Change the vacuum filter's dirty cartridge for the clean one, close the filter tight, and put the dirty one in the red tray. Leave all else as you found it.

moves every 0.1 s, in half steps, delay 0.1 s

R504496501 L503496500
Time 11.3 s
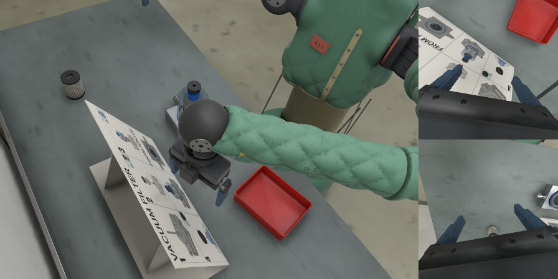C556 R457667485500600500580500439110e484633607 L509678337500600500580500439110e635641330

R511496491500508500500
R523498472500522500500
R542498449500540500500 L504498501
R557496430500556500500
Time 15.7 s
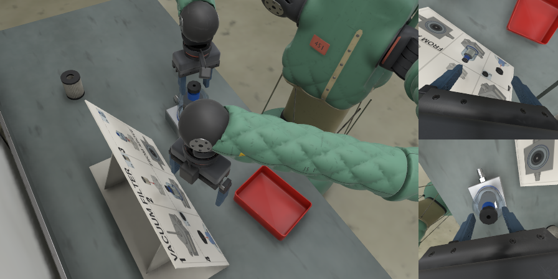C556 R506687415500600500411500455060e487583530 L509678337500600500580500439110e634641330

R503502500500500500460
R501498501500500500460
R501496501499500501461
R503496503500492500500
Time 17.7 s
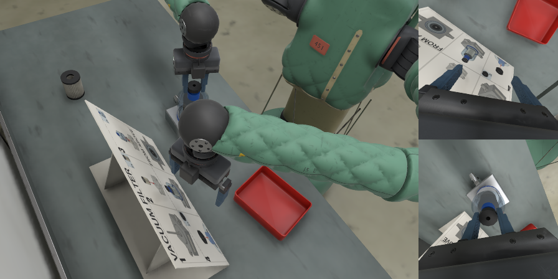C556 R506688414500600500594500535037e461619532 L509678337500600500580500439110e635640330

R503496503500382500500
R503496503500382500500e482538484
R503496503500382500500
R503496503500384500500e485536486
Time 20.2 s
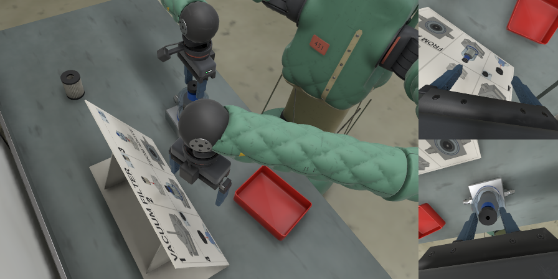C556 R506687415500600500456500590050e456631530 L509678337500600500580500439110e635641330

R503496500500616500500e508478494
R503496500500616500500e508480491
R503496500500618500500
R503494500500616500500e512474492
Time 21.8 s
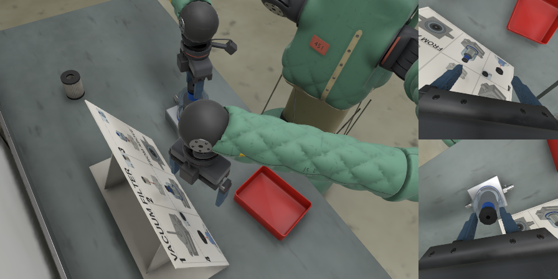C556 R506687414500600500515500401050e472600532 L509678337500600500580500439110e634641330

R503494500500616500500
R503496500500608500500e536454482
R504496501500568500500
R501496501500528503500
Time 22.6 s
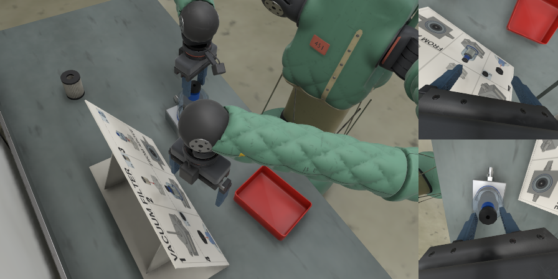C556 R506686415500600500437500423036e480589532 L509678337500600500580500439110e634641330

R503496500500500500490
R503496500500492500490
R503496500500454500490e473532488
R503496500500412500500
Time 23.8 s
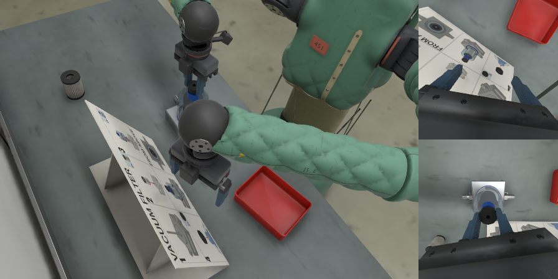C556 R506686414500600500578500437034e466609532 L509678337500600500580500439110e634641330

R503496503500382500500
R501496501500384500500e477542487
R501496501500384500500
R501496501500382500500e480540487
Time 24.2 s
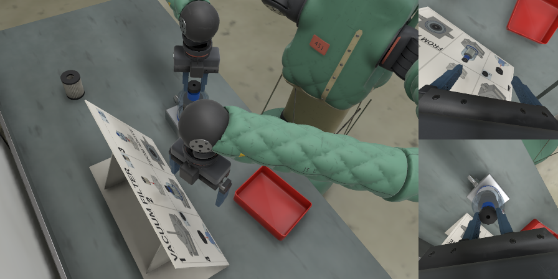C556 R506686414500600500599500515034e462617532 L509678337500600500580500439110e635640330

R501496501500382500500
R501496501500384500500e482538484
R501496501500386500500
R501496501500382500500e484536485
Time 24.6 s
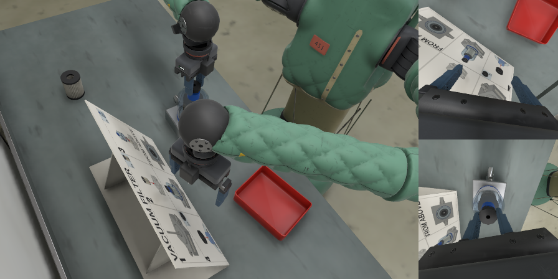C556 R506686414500600500555500583034e459623531 L509678337500600500580500439110e634640330

R501496501500384500500
R500496500500384500500e487534485
R500496500500382500500
R500496500500384500500e488532483
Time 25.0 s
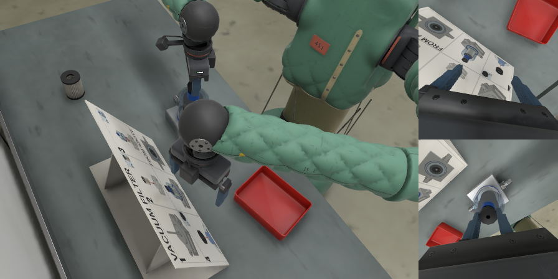C556 R506686415500600500465500594034e456631530 L509678337500600500580500439110e634641330

R500496500500384500500
R500496500500390500500e490530485
R501496499500430500500
R501496499500474500500
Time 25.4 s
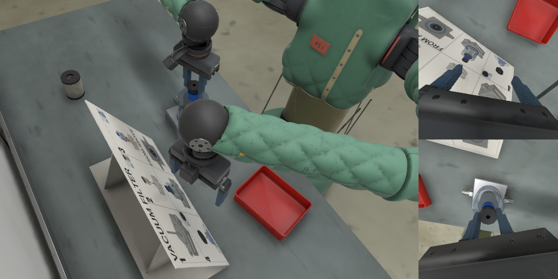C556 R506686415500600500409500541034e454635529 L509678337500600500580500439110e634641330

hold
hold
R501496499500500500516
hold
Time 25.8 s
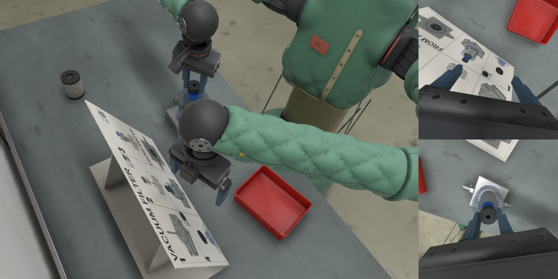C556 R506686415500600500407500536034e454635529 L509678337500600500580500439110e634641330

hold
hold
R504496501500508500500
R504496501501548501500e500494494
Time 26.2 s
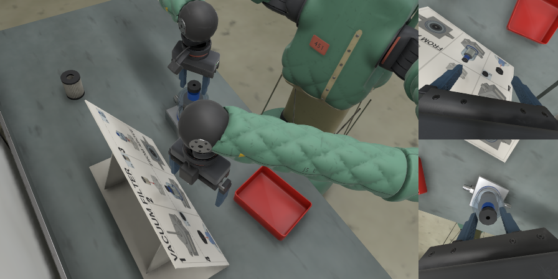C556 R506686414501600500407501536050e454635529 L509678337500600500580500439110e634641330

R504496501501590501500
R503496500499612501500e507482496
R503498500499616501500
R501498501500618500500e507482496
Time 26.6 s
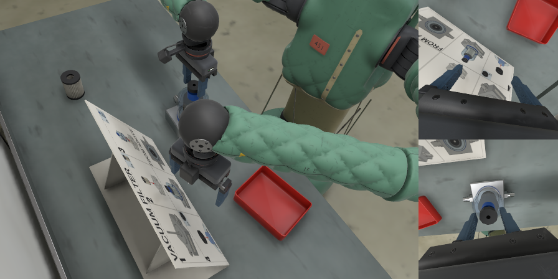C556 R506686414500600500446500584050e455632530 L509678337500600500580500439110e635641330

R503496500500616500500
R503498500500614500500e507482493
R504496501500618500500
R503496500500618500500e510478493
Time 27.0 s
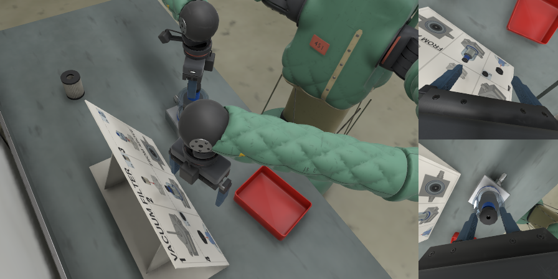C556 R506686414500600500537500593050e458625531 L509678337500600500580500439110e635641330

R503494500500616500500
R503496500500618500500e511476494
R503496503500616500500
R503498503500616500500e512474492
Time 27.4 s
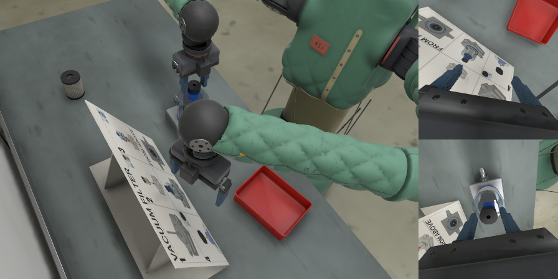C556 R506686415500600500594500535050e461619532 L509678337500600500580500439110e635641330

R503496500500616500500
R503496500500616500500e515470490
R503496500500618500500
R503498500500618500500e518468489
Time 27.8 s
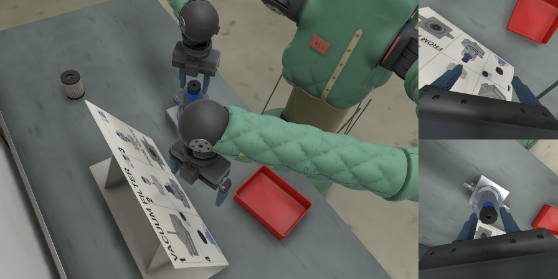C556 R506686415500600500589500454050e465611532 L509678337500600500580500439110e635641330

R503496500500616500500
R504496501500614500500e521466489
R503496500500616500500
R503496500500614500500e526460486
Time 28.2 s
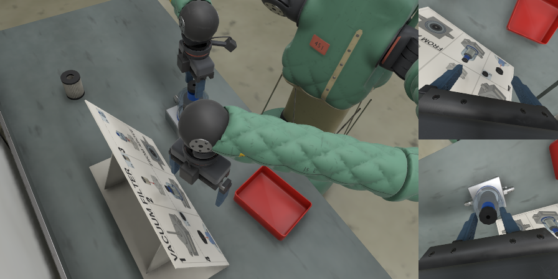C556 R506686414500600500536500407050e469605533 L509678337500600500580500439110e634641330

R503496500500618500500
R504496501500616500500e535454483
R503496503500608500500
R501496501500570500500
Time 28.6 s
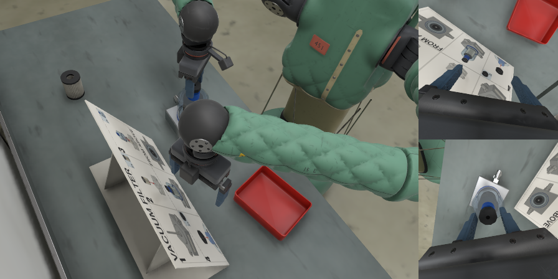C556 R506686414501600500446500416050e478592532 L509678337500600500580500439110e634641330

hold
R503498500500504500500
R503498500500500500460
R503496500499500501460
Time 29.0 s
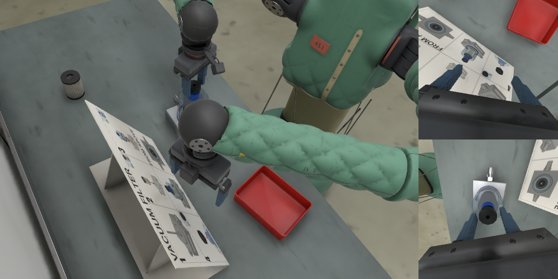C556 R506686414501600500437501423050e480590532 L509678337500600500580500439110e634641330

R504496501500500503460
R504496501501500501460
R503498500500500500490
R503498500500500500490
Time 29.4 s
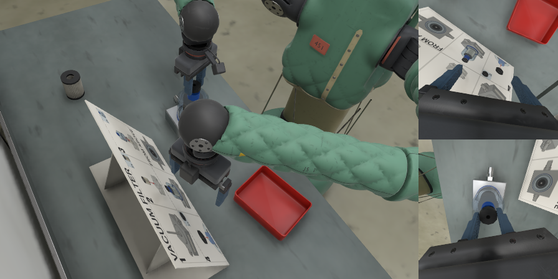C556 R506686415500600500437500423037e480590532 L509678337500600500580500439110e634641330

R503498500500492500490
R503498500500452500500e471534490
R503498500500410500500
R503496500500388500500e452562490
R503496500500384500500
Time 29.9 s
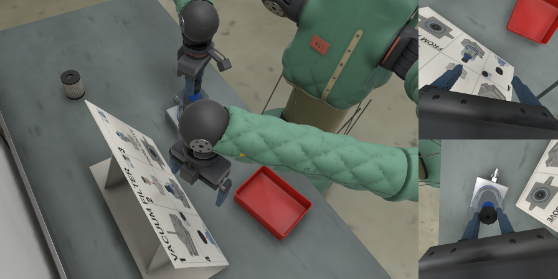C556 R506686415500600500474500403037e474598533 L509678337500600500580500439110e634641330

R503496500500384500500
R503496500500382500500e463554487
R503496500500384500500
R503496500500384500500e468550484
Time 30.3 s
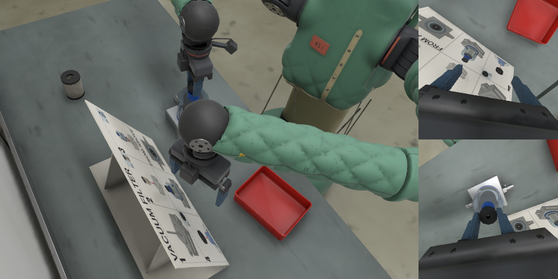C556 R506686414500600500554500416037e467607533 L509678337500600500580500439110e635641330

R503496500500382500500
R503496500500382500500e474546484
R501496501500386500500
R501496501500386500500e478542485
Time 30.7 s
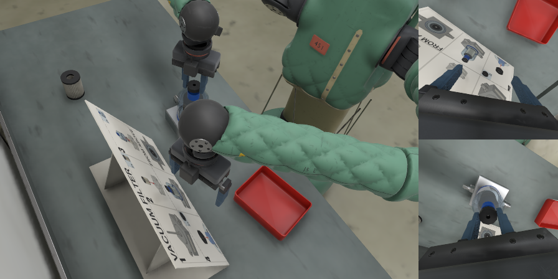C556 R506686414500600500599500484037e462616532 L509678337500600500580500439110e635641330

R501496501501384501500
R501496501500384500500e482538484
R501496501500386500500
R501496501500382500500e482536484
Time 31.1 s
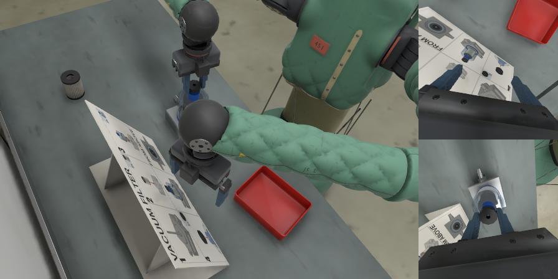C556 R506686414500600500578500563037e459622532 L509678337500600500580500439110e634641330

R501496501500384500500
R501496501500384500500e485534484
R501496501499384501500
R500496500499384501500e487534485
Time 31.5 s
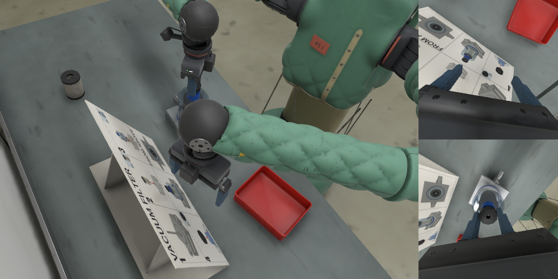C556 R506686414501600500516500599037e457627531 L509678337500600500580500439110e634640330

R500496500499384501500
R500496500499382501500e488532483
R500496500499384501500
R500496500499390501500e491530483
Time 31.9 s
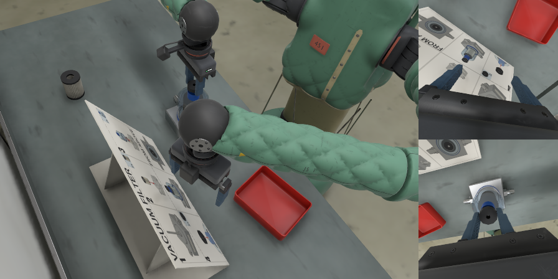C556 R506686415500600500438500578037e455632530 L509678337500600500580500439110e634640330

R501496499499428501500
hold
hold
hold
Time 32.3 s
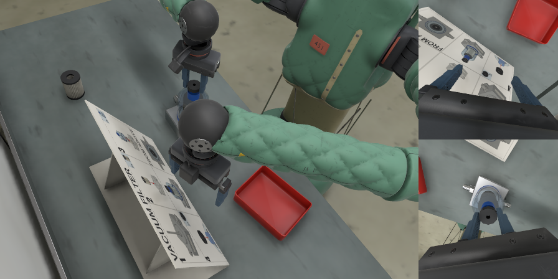C556 R506686415500600500407500536037e454635529 L509678337500600500580500439110e634641330

R501496499500500500513
hold
hold
R504498501
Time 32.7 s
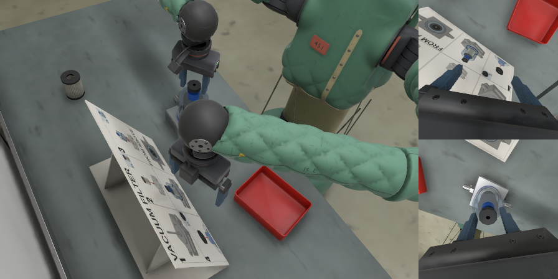C556 R506686414501600501407500536050e454635529 L509678337500600500580500439110e634641330

R503498503499508501500
R503496503499548501500
R504496501500590500500e504488496
R504496498500610500500
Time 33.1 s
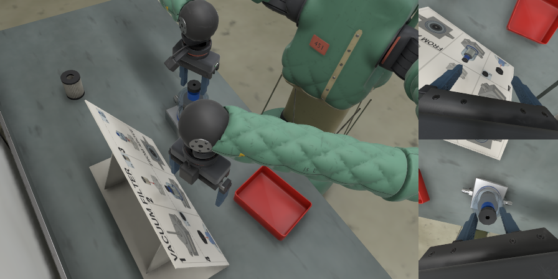C556 R506686415500600500423500563050e454633530 L509678337500600500580500439110e635641330

R503498500500618500500e505484494
R503496500500616500500
R503498500500614500500e508480494
R503496500500616500500
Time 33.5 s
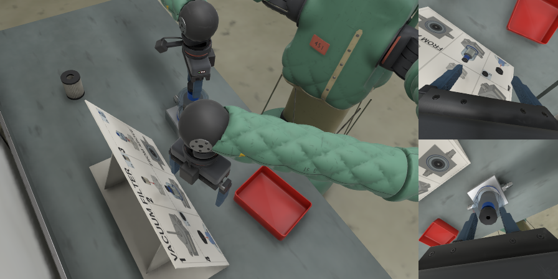C556 R506686414500600500496500600050e456628530 L509678337500600500580500439110e635641330

R504496501500614500500e508480494
R503494500500616500500
R501496501501616501500e510476493
R501496501501616501500
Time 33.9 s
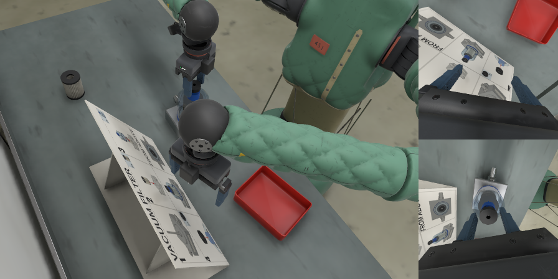C556 R506686414500600500564500577050e458624531 L509678337500600500580500439110e635640330

R503498500500616500500e512476492
R503496500500614500500
R504498501500616500500e512474492
R504496501500616500500
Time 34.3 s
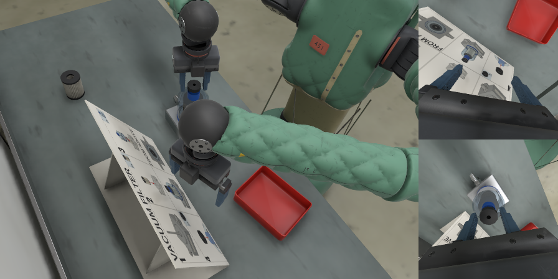C556 R506686414500600500600500493050e463615532 L509678337500600500580500439110e634641330

R504496501500614500500e515472492
R503496500500616500500
R503496500500616500500e518468489
R503496500500614500500
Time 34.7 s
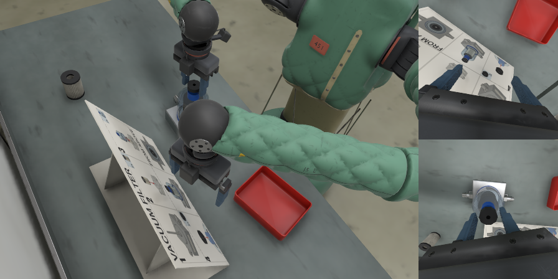C556 R506686414500600500563500422050e467608533 L509678337500600500580500439110e634641330

R501496501500618500500e525460488
R503496500500616500500
R503496500500616500500e529458486
R503496500501616501500
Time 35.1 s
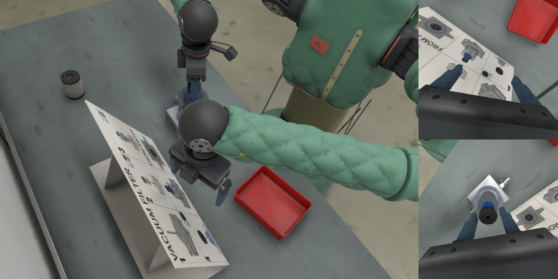C556 R506686414501600500483500401050e474598533 L509678337500600500580500439110e634641330

R503496503501608501500e532458483
R504496501499570501500
hold
hold
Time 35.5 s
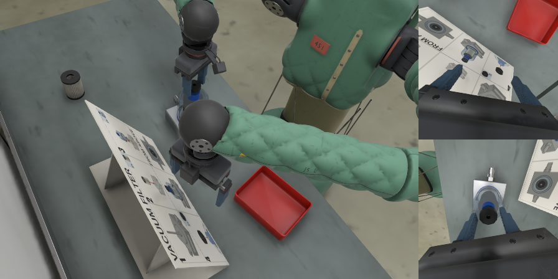C556 R506686414500600500437500423050e479591532 L509678337500600500580500439110e634641330

R501498501500500500460
R503496500500500500460
R503496500501500501460
R503496500501500501490
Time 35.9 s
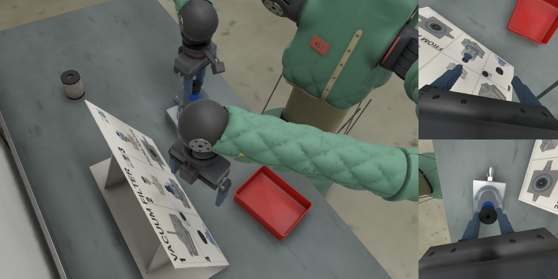C556 R506686415500600500437500423036e479591532 L509678337500600500580500439110e634641330

R503496500500492500490
R503496500500452500490
R503496500500410500500
R504496498500390500500e454558490
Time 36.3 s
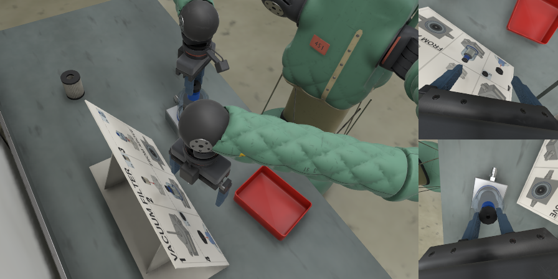C556 R506686415500600500455500411036e478593532 L509678337500600500580500439110e634641330

R504496498500382500500
R503496500501384499500
R504496501500384500500e464552486
R504496501500382500500
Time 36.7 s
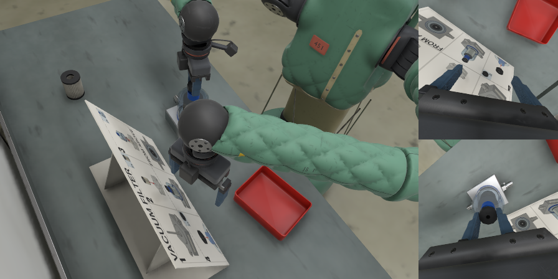C556 R506686414500600500536500407036e470603533 L509678337500600500580500439110e634641330

R504496501500384500500e470548486
R504496501500386500500
R504496501501384499500e474546484
R503496503500382500500
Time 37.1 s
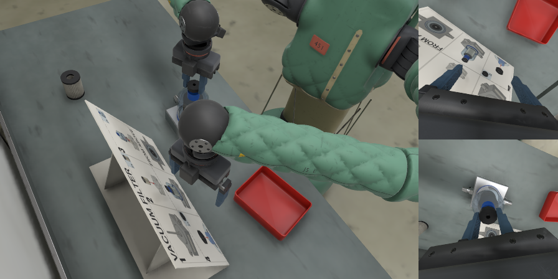C556 R506686414500600500593500464036e464612533 L509678337500600500580500439110e635640330

R503496503500384500500e478542485
R503496503500382500500
R501496501501384501500e481538482
R501496501501386501500
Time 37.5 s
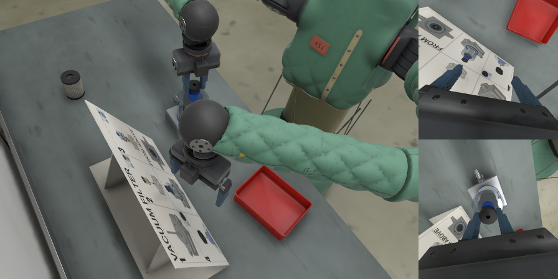C556 R506686414500600500589500545036e460619532 L509678337500600500580500439110e635640330

R501496501500382500500e482538484
R501496501500382500500
R500496503500382500500e485534486
R500496500499384501500
